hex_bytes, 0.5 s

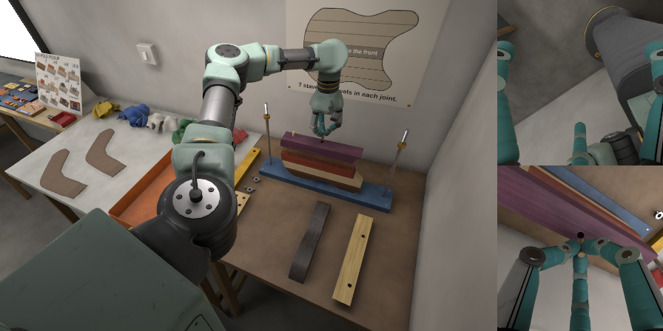R 175 554 688, 0 100 0, -89 0 46, 4, tips 0 -9 146, 9 5 146, -9 6 146. L -573 255 76, 0 100 0, 60 0 80, 142, tips 0 82 147, 71 -41 147, -71 -41 147. Base. Camera 787, -8 70 71, 99 11 0

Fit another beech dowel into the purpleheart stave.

80B7FC8CC800800800FFF800800800800800800800800800800800800800800800000800800800800800800800800800800800800
